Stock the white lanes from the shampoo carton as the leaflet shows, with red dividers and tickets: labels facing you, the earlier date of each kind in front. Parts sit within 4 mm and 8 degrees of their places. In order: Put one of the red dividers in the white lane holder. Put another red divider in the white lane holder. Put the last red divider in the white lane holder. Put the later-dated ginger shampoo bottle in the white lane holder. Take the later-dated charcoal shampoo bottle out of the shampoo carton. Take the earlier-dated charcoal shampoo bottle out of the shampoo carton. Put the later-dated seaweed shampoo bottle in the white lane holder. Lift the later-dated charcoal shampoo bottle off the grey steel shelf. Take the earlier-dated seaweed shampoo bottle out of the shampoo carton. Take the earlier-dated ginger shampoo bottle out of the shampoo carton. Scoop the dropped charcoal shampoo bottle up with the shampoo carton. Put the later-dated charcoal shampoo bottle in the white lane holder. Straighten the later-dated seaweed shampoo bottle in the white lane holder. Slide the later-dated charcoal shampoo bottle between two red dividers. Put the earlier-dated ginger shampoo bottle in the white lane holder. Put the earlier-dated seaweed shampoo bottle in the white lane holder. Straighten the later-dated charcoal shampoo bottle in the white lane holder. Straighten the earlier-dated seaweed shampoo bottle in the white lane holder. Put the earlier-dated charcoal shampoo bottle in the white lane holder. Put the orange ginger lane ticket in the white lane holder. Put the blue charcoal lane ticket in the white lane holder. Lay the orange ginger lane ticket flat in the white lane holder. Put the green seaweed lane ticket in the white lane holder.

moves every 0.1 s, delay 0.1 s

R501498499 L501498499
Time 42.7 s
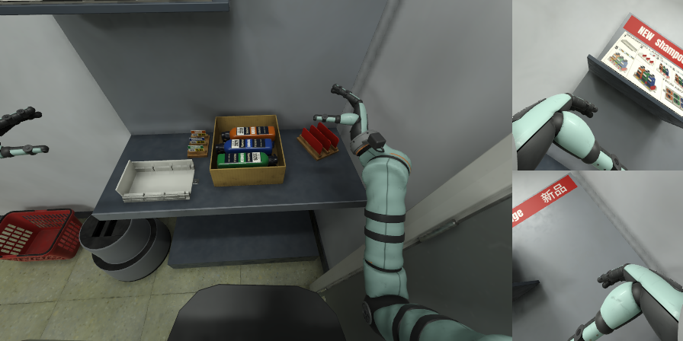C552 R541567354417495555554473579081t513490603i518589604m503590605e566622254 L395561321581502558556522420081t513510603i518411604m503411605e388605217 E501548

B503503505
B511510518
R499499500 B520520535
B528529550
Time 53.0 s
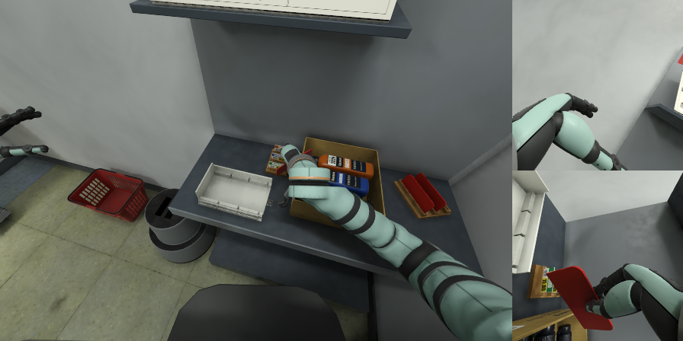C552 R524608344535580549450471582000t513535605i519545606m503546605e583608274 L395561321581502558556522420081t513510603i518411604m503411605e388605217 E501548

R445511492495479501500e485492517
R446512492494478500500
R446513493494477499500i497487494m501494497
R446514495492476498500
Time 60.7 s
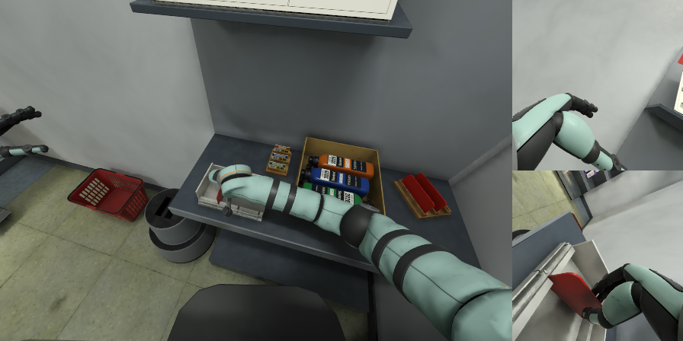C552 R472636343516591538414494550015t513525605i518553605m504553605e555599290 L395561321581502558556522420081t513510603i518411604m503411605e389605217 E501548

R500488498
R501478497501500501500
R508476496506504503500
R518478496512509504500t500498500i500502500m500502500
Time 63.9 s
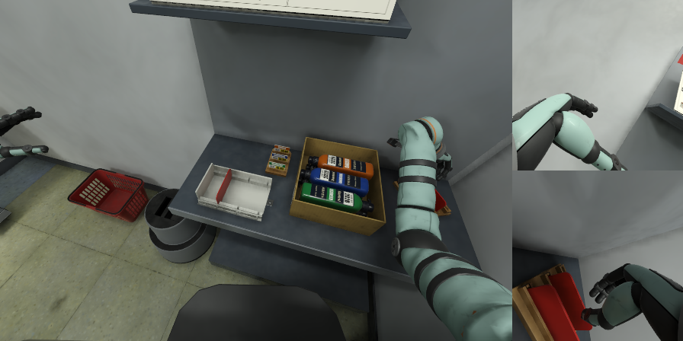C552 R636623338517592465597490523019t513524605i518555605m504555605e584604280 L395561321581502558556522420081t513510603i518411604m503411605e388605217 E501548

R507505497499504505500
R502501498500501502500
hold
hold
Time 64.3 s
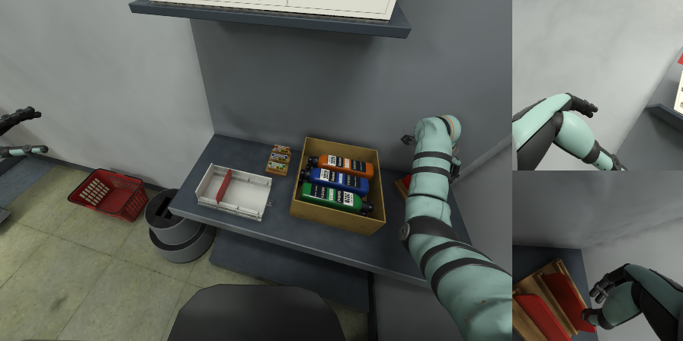C552 R640626337505593463599500514019t513524605i518555605m504555605e586599283 L395561321581502558556522420081t513510603i518411604m503411605e388605217 E501548

hold
hold
hold
R499499499
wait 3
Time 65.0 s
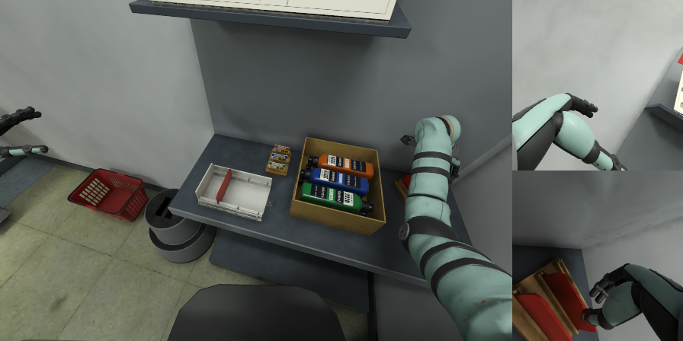C552 R640626337505593463599500514019t513524605i518555605m504555605e586599283 L395561321581502558556522420081t513510603i518411604m503411605e388605217 E501548

R501505499
R501510498
R501512497501500500500
R500512497t500503500i500498500m500497500
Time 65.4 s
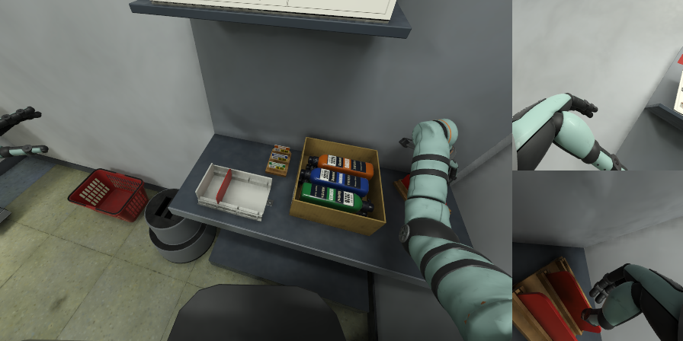C552 R640630337505593463599500514019t513524605i518555605m504555605e586600282 L395561321581502558556522420081t513510603i518411604m503411605e388605217 E501548

R500510497t500506500i500496500m500495500
R500508498i500496500
R501504499t500505500i500495500m500495500
Rt500505500i500495500m500495500
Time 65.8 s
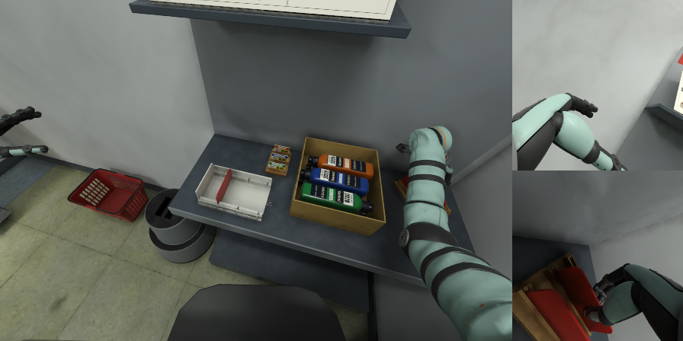C552 R640634337505593464599500514010t513529605i518551605m504551605e586601281 L395561321581502558556522420081t513510603i518411604m503411605e388605217 E501548

R500499499t500505500i500495500m500495500
Rt500505500i500495500m500495500
Rt500505500i500495500m500495500
Rt500502499i499497500m500499499
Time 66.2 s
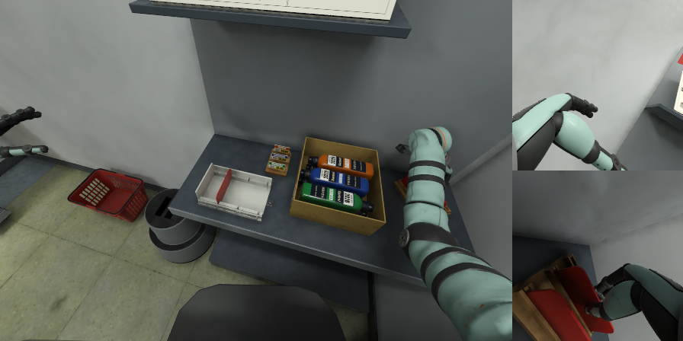C552 R640635337505593464599500514001t513533605i518546606m504546606e586602281 L395561321581502558556522420081t513510603i518411604m503411605e388605217 E501548

Rt501508497i499496498m500498498
Rt501515494i499493496m500496497
R500497499t502518492i499491495m500495497
R500490499t502516493
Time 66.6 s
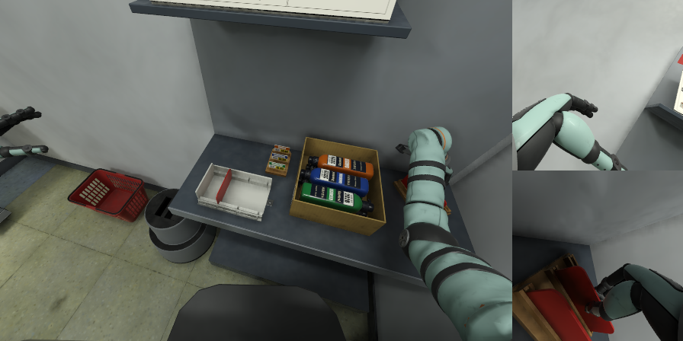C552 R640635336505593464599500514000t513534604i518545605m504545605e586602281 L395561321581502558556522420081t513510603i518411604m503411605e388605217 E501548

R500483499500499499500m500494497
R497476500501497496500i500490496
R493471501502493492500
R483466504502487488500e496512487
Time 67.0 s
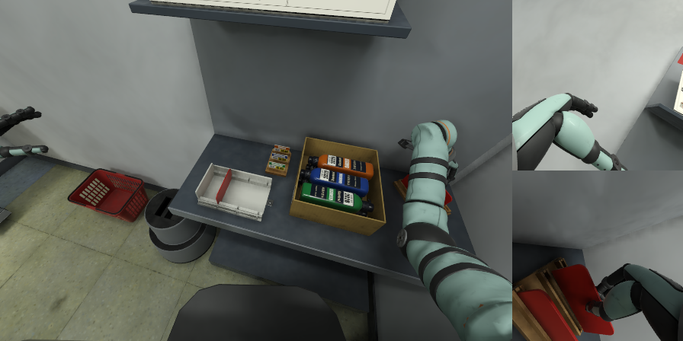C552 R639626337510593465598496517000t513535604i518545605m503545605e585602281 L395561321581502558556522420081t513510603i518411604m503411605e388605217 E501548

R471463507502481484500
R460467508502476484500
R452473508501473485500
R446479508499472487500e500512481
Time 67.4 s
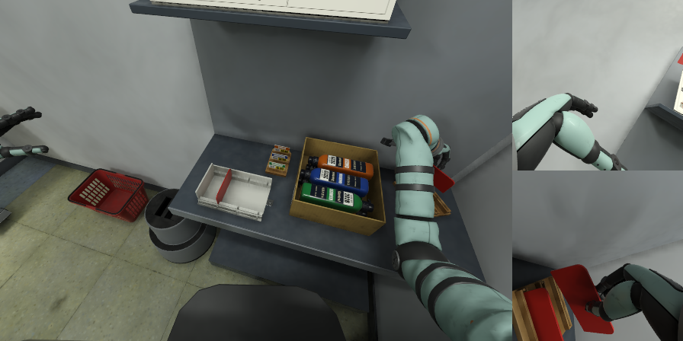C552 R626612341541588477585473546000t513535604i519545605m503545605e583609274 L395561321581502558556522420081t513510603i518411604m503411605e388605217 E501548

R443484507497472489500e501509485
R443489505496472491500e500507489
R442491504495472493500e499505492
R442493502494472495500e497503495
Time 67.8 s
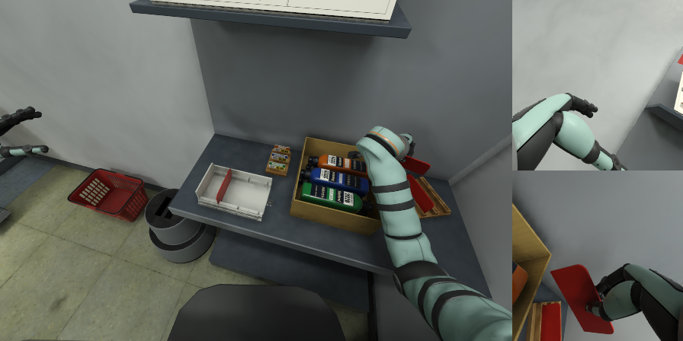C552 R601605344561579496552464577000t513535604i519545605m503545605e583613267 L395561321581502558556522420081t513510603i518411604m503411605e388605217 E501548

R442495500494473496500e496503497
R441497499495473497500e496502499
R442499498495474499500e495501501
R443501496495474500500e495501502
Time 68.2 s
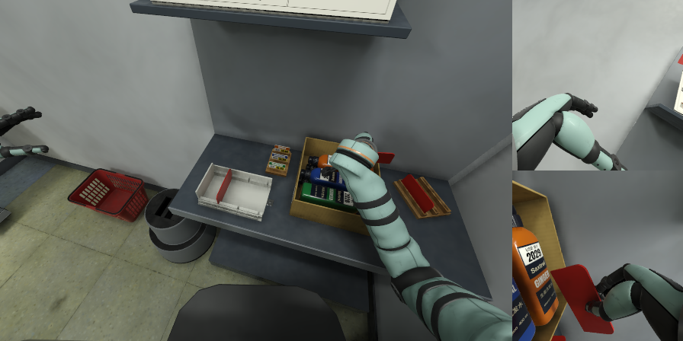C552 R576603345564576515514469594000t513535604i519545605m503545605e581614265 L395561321581502558556522420081t513510603i518411604m503411605e388605217 E501548

R443502495495474500500e495500503
R444503494495474500500e495500504
R446504493496475501500e496499505
R447506493496475502500e497498506
